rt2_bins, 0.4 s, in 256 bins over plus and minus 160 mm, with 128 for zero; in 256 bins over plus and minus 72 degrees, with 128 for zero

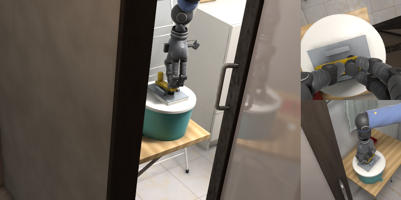R 775 -272 219, 0 0 -100, 15 99 0, 17, tips 0 -22 176, 15 17 177, -15 18 177. Base. Camera 1647 1129 1083, -42 -75 -50, -89 44 10

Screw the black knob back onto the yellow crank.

0 128 128 128 128 128 54 251 128 128 128 128 128 128 128 128 128 128 128 128
